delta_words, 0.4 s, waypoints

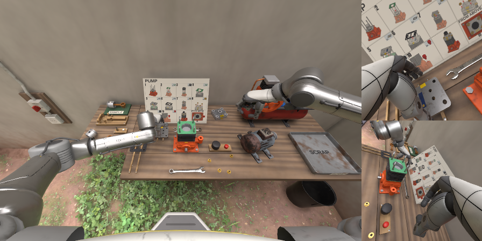R 296 436 415, 0 100 0, -79 0 62, 9, tips 17 32 122, 18 69 124, 7 47 80, -11 43 71. L -125 657 505, 9 100 0, 0 0 -100, 99, tips 9 7 134, 25 -109 135, 7 -109 136, -11 -109 131. Base. Head 0 49. Camera 712, 0 75 66, 100 0 0

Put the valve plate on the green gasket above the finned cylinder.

R right 0 open 1t500500500i500500500m500500500r500500500 L right 1 down 31 tipaway 0 open 1t500500500i501499500m500500500r500499500 B500500500
